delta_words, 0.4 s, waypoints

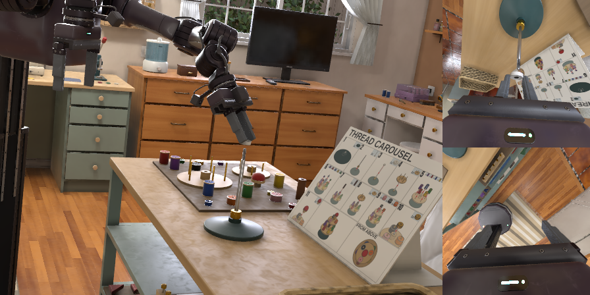R -286 202 1349, 0 100 0, -33 0 -95, 110. L 98 303 1504, 50 78 -39, 61 0 79, 26. Base. Camera 542, 3 22 98, 99 -13 0

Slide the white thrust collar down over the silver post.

R right 0 tipaway 0 L down 109 away 2 close 26 B500500500
